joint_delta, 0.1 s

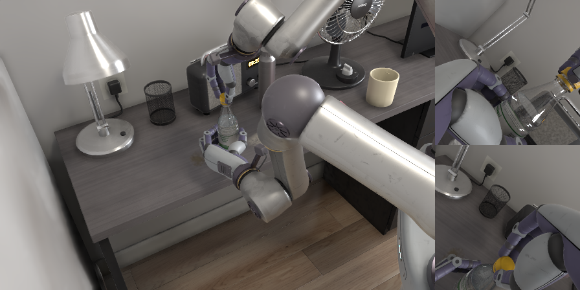R joints -29 35 106 -68 57 112, 563 -114 207, -1 1 -100, 77 -64 -1, 18, tips 16 33 137, 24 67 137, 5 70 138, -13 64 134. L joints -19 67 118 -20 -79 71, 563 -113 98, 18 -98 -6, -98 -18 0, 45, tips 16 -16 137, 25 -77 138, 6 -77 138, -14 -77 134. Camera 273 655 745, 29 -71 -64, -94 -33 -7

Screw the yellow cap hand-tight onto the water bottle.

R476570377605658601485t502526491i499487495m500487494r500500500 L500500500500500500485t500480497i500510498m500506498r500503499
